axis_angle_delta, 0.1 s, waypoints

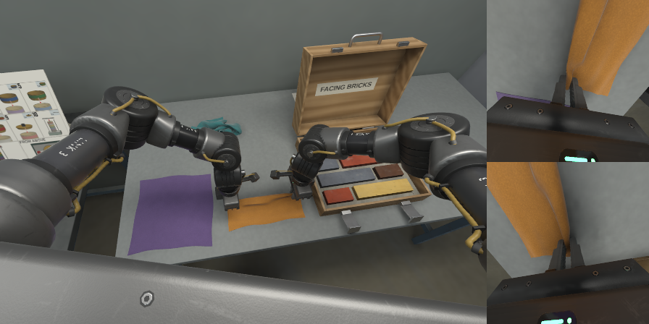R 489 -131 17, 0 0 -100, 96 28 0, 10. L 427 90 17, 0 0 -100, -96 -27 0, 10. Base. Head 7 57. Camera 119 8 778, 54 7 -84, 12 -99 0

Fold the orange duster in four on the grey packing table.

right position: 1.0 0.1 1.0; rotation: -0.19 0.90 -0.39 0.5; gripper: 0.7
left position: 0.8 0.3 0.8; rotation: 0.25 -0.86 0.44 0.1; gripper: 0.7
base: 0.0 0.0 0.0
head: 0.1 -0.1
